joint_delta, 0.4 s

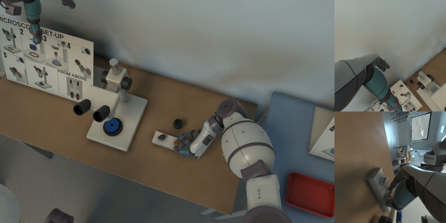R joints 135 48 -125 85 -29 91 -6, 650 -229 41, -12 73 -67, -99 -16 0, 11, tips 22 35 153, 23 79 155, 9 54 93. L joints 151 53 -75 113 -94 98 -121, 666 193 497, 0 0 -100, -100 0 0, 119, tips 21 14 152, 30 -130 154, 6 -130 154. Torso joints 286. Base. Camera 346 -333 1107, 35 18 -92, 48 -88 1

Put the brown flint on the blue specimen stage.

R500500500500500500500489t500506498i501491498m500500497 B500500500
